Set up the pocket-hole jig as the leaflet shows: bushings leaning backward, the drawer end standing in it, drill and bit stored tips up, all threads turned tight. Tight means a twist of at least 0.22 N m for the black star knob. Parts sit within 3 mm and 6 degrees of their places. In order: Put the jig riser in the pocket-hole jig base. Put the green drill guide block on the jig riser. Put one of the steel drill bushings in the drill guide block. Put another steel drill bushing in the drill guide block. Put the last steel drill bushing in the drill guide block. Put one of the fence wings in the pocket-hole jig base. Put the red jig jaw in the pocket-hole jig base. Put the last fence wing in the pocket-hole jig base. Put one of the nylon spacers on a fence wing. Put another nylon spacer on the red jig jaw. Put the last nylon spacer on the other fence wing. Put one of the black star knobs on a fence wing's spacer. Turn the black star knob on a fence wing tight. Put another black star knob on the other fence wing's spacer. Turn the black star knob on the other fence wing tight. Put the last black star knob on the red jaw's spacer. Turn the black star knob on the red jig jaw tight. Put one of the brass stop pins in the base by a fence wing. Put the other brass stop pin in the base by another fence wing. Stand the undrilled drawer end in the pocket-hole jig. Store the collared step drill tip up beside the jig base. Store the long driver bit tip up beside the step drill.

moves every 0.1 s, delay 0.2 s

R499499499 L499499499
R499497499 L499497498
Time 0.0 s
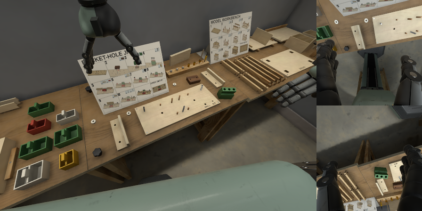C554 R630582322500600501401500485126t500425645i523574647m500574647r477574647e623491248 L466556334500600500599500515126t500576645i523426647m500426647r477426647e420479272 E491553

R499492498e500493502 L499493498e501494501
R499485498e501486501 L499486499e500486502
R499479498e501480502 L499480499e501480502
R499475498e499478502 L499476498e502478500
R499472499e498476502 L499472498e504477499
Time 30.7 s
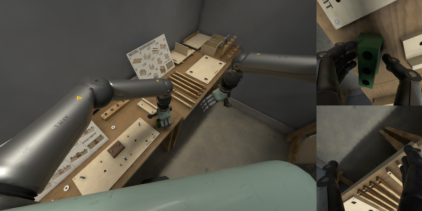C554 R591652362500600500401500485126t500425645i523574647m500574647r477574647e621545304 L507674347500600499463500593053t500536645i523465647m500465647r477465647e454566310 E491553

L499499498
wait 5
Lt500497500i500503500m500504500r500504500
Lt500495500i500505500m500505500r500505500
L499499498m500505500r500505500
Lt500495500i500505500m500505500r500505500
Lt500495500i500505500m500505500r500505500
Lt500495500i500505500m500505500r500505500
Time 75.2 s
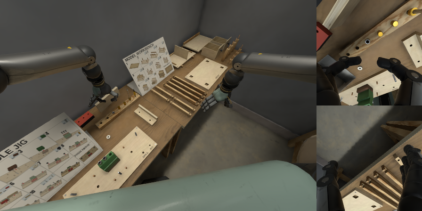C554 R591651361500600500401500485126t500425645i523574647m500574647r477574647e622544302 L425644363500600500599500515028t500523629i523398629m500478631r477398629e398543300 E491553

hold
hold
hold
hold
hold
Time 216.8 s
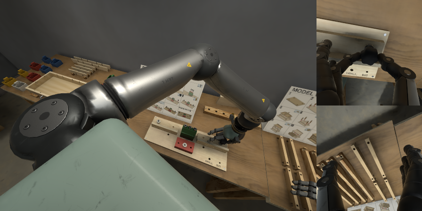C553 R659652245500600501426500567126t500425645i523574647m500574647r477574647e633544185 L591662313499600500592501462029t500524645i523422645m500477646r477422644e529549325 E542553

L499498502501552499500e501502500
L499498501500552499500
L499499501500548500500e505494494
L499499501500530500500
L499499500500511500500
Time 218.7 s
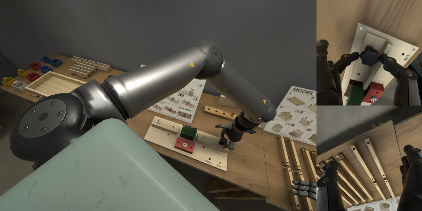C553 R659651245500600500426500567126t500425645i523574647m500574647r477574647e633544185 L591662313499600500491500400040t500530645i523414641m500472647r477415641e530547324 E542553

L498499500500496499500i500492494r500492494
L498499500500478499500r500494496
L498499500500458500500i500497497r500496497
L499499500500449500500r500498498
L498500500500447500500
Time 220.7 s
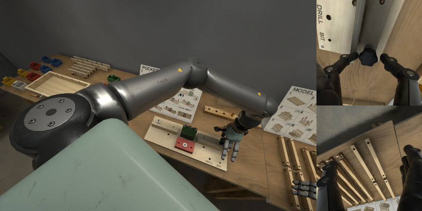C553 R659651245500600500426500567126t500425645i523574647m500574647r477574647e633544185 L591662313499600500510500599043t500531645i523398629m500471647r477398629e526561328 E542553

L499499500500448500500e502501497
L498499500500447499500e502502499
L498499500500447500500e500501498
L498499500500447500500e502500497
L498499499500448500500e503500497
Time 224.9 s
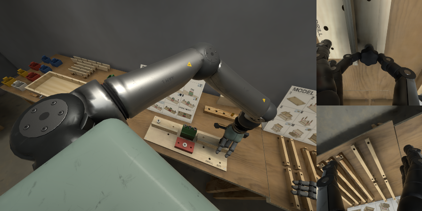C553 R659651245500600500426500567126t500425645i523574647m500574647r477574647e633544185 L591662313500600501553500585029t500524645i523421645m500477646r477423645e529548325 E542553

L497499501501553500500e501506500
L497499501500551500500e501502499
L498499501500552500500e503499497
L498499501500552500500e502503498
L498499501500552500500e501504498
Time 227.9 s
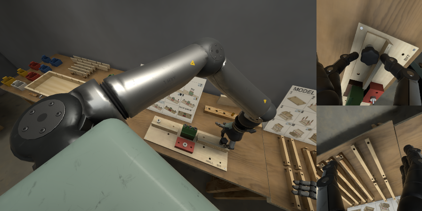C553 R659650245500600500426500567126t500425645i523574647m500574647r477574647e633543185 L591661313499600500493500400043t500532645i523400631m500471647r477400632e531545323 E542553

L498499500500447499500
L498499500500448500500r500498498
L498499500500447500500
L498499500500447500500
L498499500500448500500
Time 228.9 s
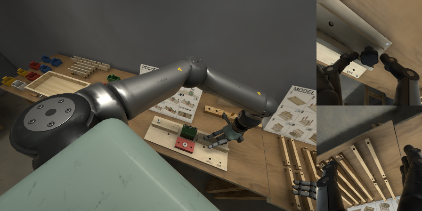C553 R659651245500600500426500567126t500425645i523574647m500574647r477574647e633543185 L591662313500600500596500528043t500532645i523398629m500471647r477399631e526561329 E542553

L499498500500448500500e502502497
L498499500500447500500e503502497
L497500500500447500500e504499497
L498499499500447500500
L499498499500447500500e501501497
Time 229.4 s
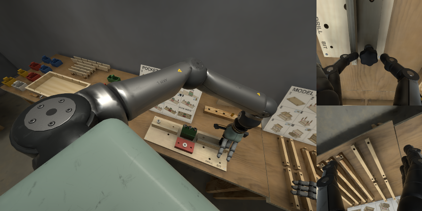C553 R659651245500600500426500567126t500425645i523574647m500574647r477574647e633544185 L591662313500600500530500596043t500532645i523398629m500471647r477399631e526561329 E542553

L498499500500448500500e502497497
L499499500500448500500e503499496
L498499500500447500500e502501497
L498499500500448500500e500502498
L498499500500447499500e502501499
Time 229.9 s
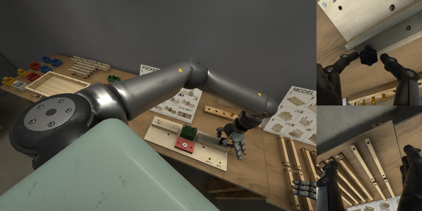C553 R659651245500600500426500567126t500425645i523574647m500574647r477574647e633544185 L591662313499600501435499576043t500532645i523398629m500471647r477399631e526561328 E542553

L498499500500448499500e502499499
L498499500500448500500e503501497
L498499500500447500500e502502497
L498499499500449500500
L498499500500452500500
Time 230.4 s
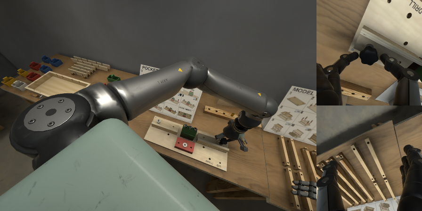C553 R659651245500600500426500567126t500425645i523574647m500574647r477574647e633544185 L591662313499600501401499486043t500532645i523398629m500471647r477399631e526561328 E542553

L498500500500469500500
L499499500500489499500
hold
hold
Lt500498500m500502500r500498498
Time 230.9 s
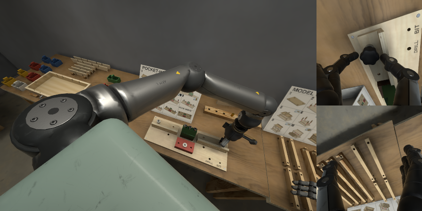C553 R659651245500600500426500567126t500425645i523574647m500574647r477574647e633544185 L591662313499600500431500428043t500532645i523398629m500471647r477399631e525565328 E542553

Lt500495500m500505500
hold
Lt500495500m500505500r500498498
Lt500495500m500505500
Lt500495500m500505500
Lt500498499m500504499
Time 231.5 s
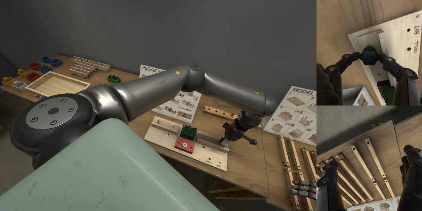C553 R659651245500600500426500567126t500425645i523574647m500574647r477574647e633544185 L591662313500600500430500428032t500526645i523398629m500476647r477400631e525565329 E542553

Lt500493498i500503503m500511497r500500499
L498500500t500488496i500505504m500518493r500503502
Lt500487495i500506505m500520492r500506505
L498499500500504500500t500486496i500506505m500520493r500506504
L498499500500522500500t500486496i500506505r500504503e505492497
L498499499500542500500i500507505m500520493r500503502
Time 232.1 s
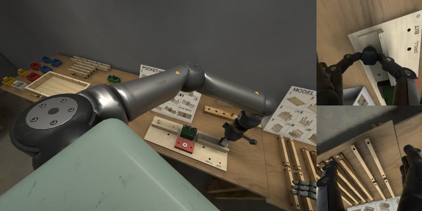C553 R659651245500600500426500567126t500425645i523574647m500574647r477574647e633544185 L591662313500600500430500429029t500525645i523402633m500478646r477406637e525565329 E542553

L498499499500550500500i500507505r500506504
L498499499500552500500i500507504r500504503
L498499500500552500500i500507504e508485494
L498499500500552500500t500487496i500507504r500501501
L498499499500553500500i500507504r500499499
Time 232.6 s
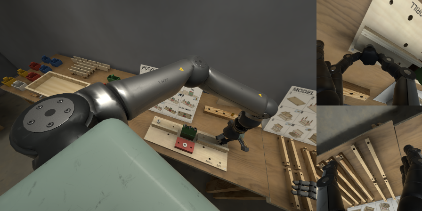C553 R659651245500600500426500567126t500425645i523574647m500574647r477574647e633544185 L591662313499600500400499503029t500524645i523412640m500477647r477412641e526559328 E542553

L497499499500554500500i500507503
L497499500500553500500e507484492
Re500503502 L497499500500553500500i500503501r500502501e506491494
L497499500501553500500i500501501r500504502e503499497
L497499500501553500500e503499497
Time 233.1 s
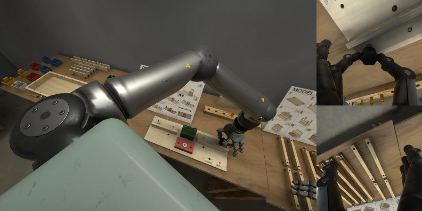C553 R659652245500600500426500567126t500425645i523574647m500574647r477574647e633544185 L591663313500600500448500585029t500524645i523422645m500477647r477412640e529551326 E542553

L497499500500552500500r500504502e503499497
L497499500500552500500r500504502e501503499
L497499501501552500500e501504499
L497499501501552500500r500504502e502501498
L497499501501552500500e502499496
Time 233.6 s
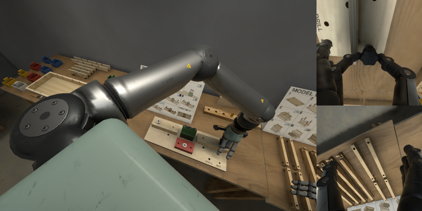C553 R659652245500600500426500567126t500425645i523574647m500574647r477574647e633544185 L591663313500600500544500590029t500524645i523422645m500477647r477417643e529550325 E542553

L497498501500553500500e502501499
L498499501500552500500e501506500
L498499501501552500500e502506499
L498498501501553500500e502502497
L498499501500553500500e503499497
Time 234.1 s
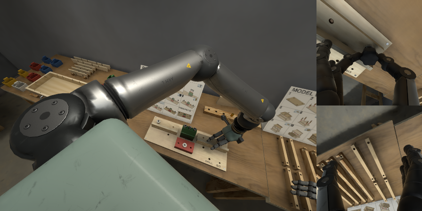C553 R659652245500600500426500567126t500425645i523574647m500574647r477574647e633544185 L591663313500600500599500512029t500525645i523422645m500478647r477420645e529550326 E542553

L498499501500553500500e502501498
L498498501500553500500e502503499
L499499501500552500500e503501498
L499499501500552499500e502499498
L499498501500553499500
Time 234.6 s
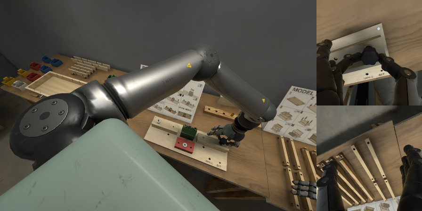C553 R659651245500600500426500567126t500425645i523574647m500574647r477574647e633544185 L591662313499600500564501423029t500525645i523422645m500478647r477420645e529549325 E542553

L499499500500549500500
L499498500500531500500
hold
hold
hold
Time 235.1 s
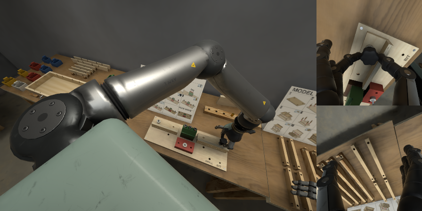C553 R659652245500600500426500567126t500425645i523574647m500574647r477574647e633544185 L591663313499600500491500400029t500525645i523422645m500478647r477420645e531546323 E542553

L498499500t500493498m500511497
Lt500499500m500500501
Lt500501500m500499500
hold
L499500500t500501499m500500499
Lt500501500m500499500
Lt500505500i500498499m500495500r500499499
Lt500506500i500487493m500493500r500488493
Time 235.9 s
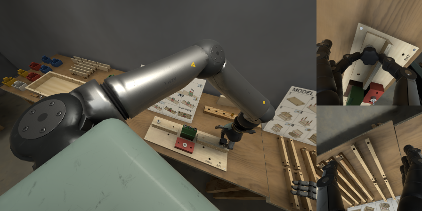C553 R659652245500600500426500567126t500425645i523574647m500574647r477574647e633544185 L591663313499600500492500400033t500527645i523422645m500476647r477420645e531546323 E542553

Li500483490m500495500r500486492
Lt500502500i500482488r500484490
Lr500487491
Lt500499500i500491493r500490492
L498499500500488500500i500494495
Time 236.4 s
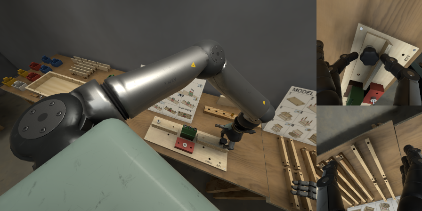C553 R659652245500600500426500567126t500425645i523574647m500574647r477574647e633544185 L591663313499600500492500400044t500532645i523407637m500470647r477408637e531546323 E542553

L498499500500467500500
L498499500500452500500
L498499500500448500500i500499499r500499499
L498499500500448500500
L498499499500447500500
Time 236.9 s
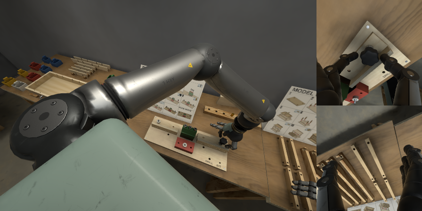C553 R659652245500600500426500567126t500425645i523574647m500574647r477574647e633544185 L591663313499600500534500406044t500532645i523398630m500470647r477398630e530549325 E542553

L498499500501447500500
L499500500501448500500
L499500499500448499500
L498499500500448499500
L498499501500447500500e499508499
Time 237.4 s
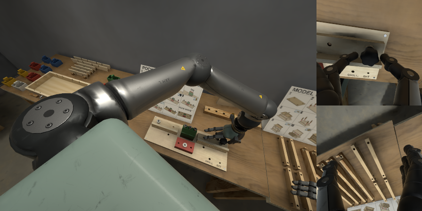C553 R659652245500600500426500567126t500425645i523574647m500574647r477574647e633544185 L591663313499600500598501478044t500532645i523398629m500470647r477397629e527558328 E542553

L498499500500449500500e502501497
L499498499500448500500e504501496
L499499499500447500500e503500496
L498500500500448500500
L498499500500448500500e502501497
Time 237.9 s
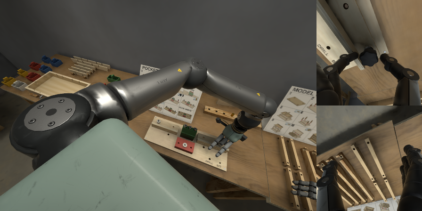C553 R659651245500600500426500567126t500425645i523574647m500574647r477574647e633544184 L591662313500600501571500570044t500532645i523398629m500470647r477397629e526561329 E542553

L498499500500447500500e504497496
L499498499500448499500e502500498
L498499499500448499500e501501499
L498499500500447500500e502499497
L498499500500447500500e504501496
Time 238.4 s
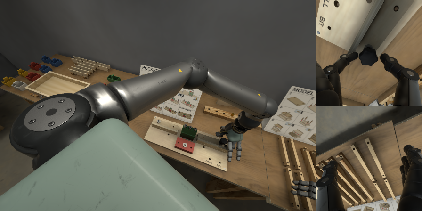C553 R659651245500600500426500567126t500425645i523574647m500574647r477574647e633544185 L591662313500600501480499598044t500532645i523398629m500470647r477397629e526561328 E542553

L498499500500447500500e501501497
L498499500500447500500e501502497
L498499500500448500500e502502497
L499499499500447499500e502500498
L499499500500448499500e500500499
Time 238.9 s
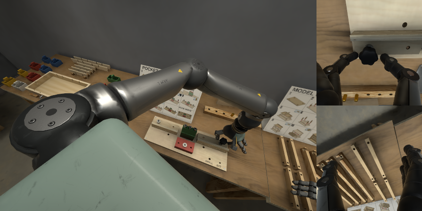C553 R659651245500600500426500567126t500425645i523574647m500574647r477574647e633544185 L591663313499600501407499536044t500532645i523398629m500470647r477397629e526562328 E542553

L498499500500447500500e502502497
L498499500500447500500
L498499499500460499500
L498500500500480500500
hold
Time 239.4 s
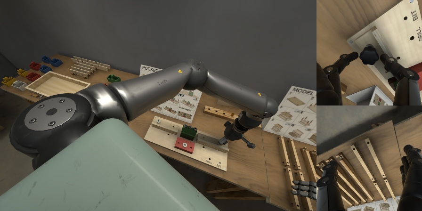C553 R659651245500600500426500567126t500425645i523574647m500574647r477574647e633544185 L591662313499600501419500441044t500532645i523398629m500470647r477397629e526563328 E542553

hold
hold
Lt500496500m500504500
Lt500495500m500506500
Lt500495500
L498499500t500495500m500506500
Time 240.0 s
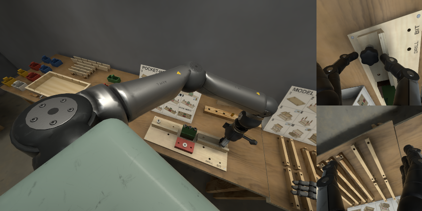C553 R659651245500600500426500567126t500425645i523574647m500574647r477574647e633544185 L591662313499600501430500428043t500531645i523398629m500470647r477397629e526564328 E542553

Lt500495500m500506500
Lt500498500m500502500
Lt500492498i500502502m500512496r500502502
Lt500485494i500505505m500524490r500506505
Lt500478491i500506505m500533484
Li500506505m500531486r500506505
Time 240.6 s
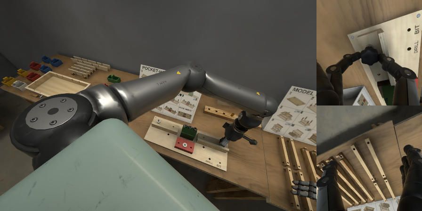C553 R659651245500600500426500567126t500425645i523574647m500574647r477574647e633544185 L591662313499600501430500428031t500526645i523398630m500477647r477398630e526564328 E542553

L498499500500512499500t500479492i500506505m500532486r500506505
L498499500500532499500i500506505r500506505e504490499
L498499500500546500500i500507505r500507505
L498498499500551500500
L498498499500552500500
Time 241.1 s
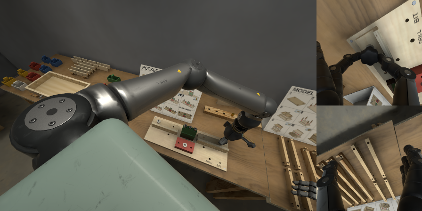C553 R659651245500600500426500567126t500425645i523574647m500574647r477574647e633544184 L591662313500600501412500453028t500524644i523407637m500478646r477407637e526562328 E542553

L498499499500551500500i500503502r500503502e507486494
L498499499500551500500i500503502m500532485r500504502
L498498499500552501500
L497499499500551501500e507485490
L497499500500551500500r500504502
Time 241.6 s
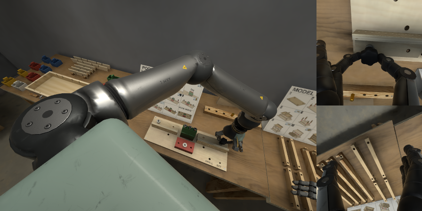C553 R659651245500600500426500567126t500425645i523574647m500574647r477574647e633544184 L591663313500600501411500546028t500524644i523413641m500478646r477414641e528555327 E542553

L497498500500550500500e504494496
L497498500500552500500r500504502e502502499
L497499500500551500500e502503499
L497498500501550500500r500503501e502502498
L497498500501552500500e502502498
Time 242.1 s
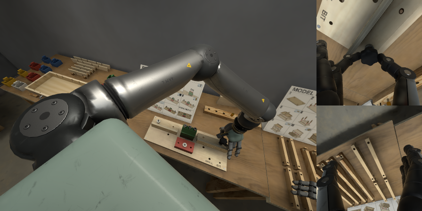C553 R659651245500600500426500567126t500425645i523574647m500574647r477574647e633544184 L591663313500600500488500599028t500524644i523414642m500478646r477418644e529549325 E542553

L497499501500551500500r500503501e502502499
L497498501500552500500e501501498
L497498501501550500500e503502499
L497498501501551500500e503500498
L497498502501550500500e502500498
